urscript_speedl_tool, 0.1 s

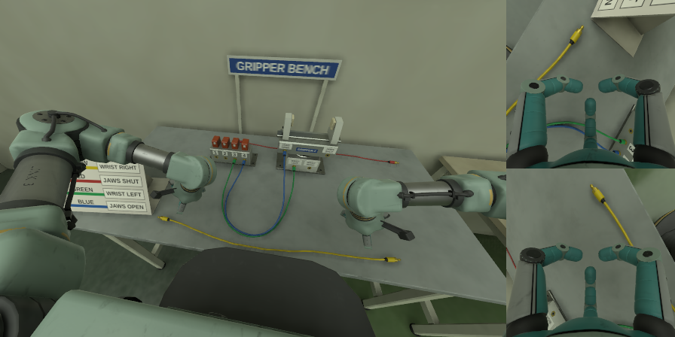R 351 514 226, 49 87 7, -84 49 -24, 27, tips 0 -22 132, 19 11 132, -19 10 133. L -251 513 341, -47 85 24, -72 -53 45, 27, tips 0 21 133, 18 -11 133, -19 -11 133. Base. Camera 623, 0 73 69, 100 0 0

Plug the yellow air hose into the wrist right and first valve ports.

speedl(in_tool([0.134, -0.024, 0.089, 0.17, 0.18, 0.56]), a=5) # right
rq_move(206) # right
set_thumb([0.000, 0.000, 0.000]) # right
set_index([0.000, 0.000, 0.000]) # right
set_middle([0.000, 0.000, 0.000]) # right
speedl(in_tool([0.116, -0.011, 0.069, -0.12, 0.29, -0.54]), a=5) # left
rq_move(206) # left
set_thumb([0.000, 0.000, 0.000]) # left
set_index([0.000, 0.000, 0.000]) # left
set_middle([0.000, 0.000, 0.000]) # left
set_base([0.000, 0.000, 0.00])
